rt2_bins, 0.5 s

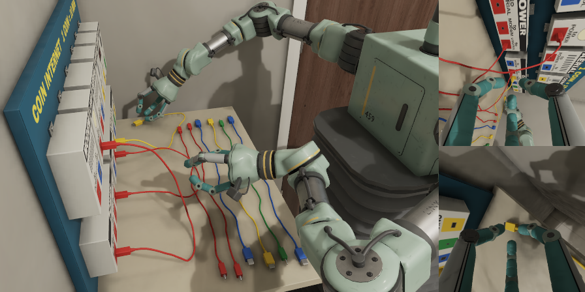R 613 -519 887, 71 3 -71, -71 -3 -71, 28, tips 0 -22 147, 18 11 146, -19 10 146. L 525 -36 1010, 84 -48 -26, 45 32 84, 30, tips 0 23 146, 20 -11 147, -20 -11 147. Base. Camera 617 566 1504, -19 -79 -58, -97 24 0

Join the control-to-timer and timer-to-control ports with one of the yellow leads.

0 139 128 119 128 128 128 214 128 131 128 125 126 128 131 127 128 128 128 128 128 128 128 201 128 128 128 128 128 128 128 128 128 128 128 128
